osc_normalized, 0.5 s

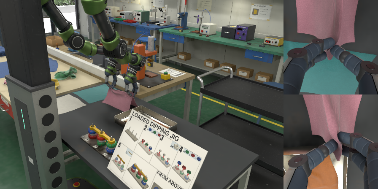R 514 -48 113, 1 0 -100, 100 -8 1, 0, tips 0 3 143, 12 18 146, -12 17 146. L 525 151 115, 2 -1 -100, -100 7 -2, 0, tips 0 8 145, 12 -3 148, -12 -13 145. Base. Camera -626 -1132 814, 69 60 -41, 66 -75 2

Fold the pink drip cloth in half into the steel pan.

[-0.001, 0.003, 0.006, 0.000, 0.000, 0.000, 1.00, 0.000, 0.000, 0.000, 0.000, 0.000, 0.000, 0.000, 0.000, 0.000, 0.001, 0.001, 0.006, 0.000, 0.000, 0.000, 1.00, 0.000, 0.000, 0.000, 0.000, 0.000, 0.000, 0.000, 0.000, 0.000, 0.000, 0.000, 0.000]
